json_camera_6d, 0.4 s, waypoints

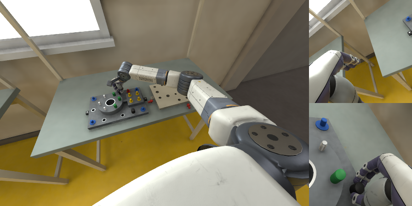R -240 -81 726, 0 64 77, -80 -47 38, 15, tips 16 28 124, 23 59 125, 6 58 124, -10 43 56, -22 42 51. L -504 125 179, 0 64 77, 47 68 -56, 96, tips 15 12 123, 21 -106 124, 4 -106 125, -13 -107 122, -28 -104 102. Base. Head -28 50. Camera 542, 0 -64 -77
{"right": {"position": [-0.240, -0.081, 0.726], "rotation": [-0.601, 0.614, -0.512, -0.799, -0.465, 0.380], "gripper": 0.015, "thumb": [0.016, 0.028, 0.124], "index": [0.023, 0.059, 0.125], "middle": [0.006, 0.058, 0.124], "ring": [-0.010, 0.043, 0.056], "little": [-0.022, 0.042, 0.051]}, "left": {"position": [-0.504, 0.125, 0.179], "rotation": [0.882, -0.362, 0.302, 0.472, 0.677, -0.565], "gripper": 0.096, "thumb": [0.015, 0.012, 0.123], "index": [0.021, -0.106, 0.124], "middle": [0.004, -0.106, 0.125], "ring": [-0.013, -0.107, 0.122], "little": [-0.028, -0.104, 0.102]}, "base": [0.000, 0.000, 0.000], "head": [-0.493, 0.875]}

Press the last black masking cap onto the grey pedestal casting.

{"right": {"position": [-0.239, -0.084, 0.721], "rotation": [-0.600, 0.613, -0.513, -0.800, -0.459, 0.387], "gripper": 0.035, "thumb": [0.016, 0.019, 0.124], "index": [0.024, 0.070, 0.125], "middle": [0.006, 0.072, 0.125], "ring": [-0.010, 0.041, 0.058], "little": [-0.021, 0.040, 0.053]}, "left": {"position": [-0.505, 0.124, 0.180], "rotation": [0.882, -0.362, 0.302, 0.472, 0.676, -0.566], "gripper": 0.096, "thumb": [0.015, 0.012, 0.123], "index": [0.021, -0.106, 0.124], "middle": [0.004, -0.106, 0.125], "ring": [-0.013, -0.107, 0.122], "little": [-0.028, -0.104, 0.102]}, "base": [0.000, 0.000, 0.000], "head": [-0.492, 0.875]}
